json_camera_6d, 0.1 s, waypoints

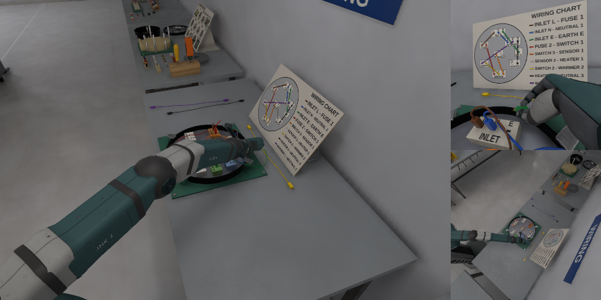R 99 -23 1125, -15 4 99, 98 -12 16, 1, tips 15 35 124, 16 58 125, 7 45 63. Base. Camera 766, 0 -76 -65
{"arm": {"position": [0.099, -0.023, 1.125], "rotation": [-0.124, -0.992, 0.025, 0.980, -0.118, 0.158], "gripper": 0.001, "thumb": [0.015, 0.035, 0.124], "index": [0.016, 0.058, 0.125], "middle": [0.007, 0.045, 0.063]}, "base": [0.000, 0.000, 0.000]}

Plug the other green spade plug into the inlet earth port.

{"arm": {"position": [0.101, -0.020, 1.128], "rotation": [-0.086, -0.996, 0.033, 0.983, -0.079, 0.168], "gripper": 0.000, "thumb": [0.016, 0.041, 0.122], "index": [0.017, 0.052, 0.123], "middle": [0.007, 0.045, 0.063]}, "base": [0.000, 0.000, -0.001]}
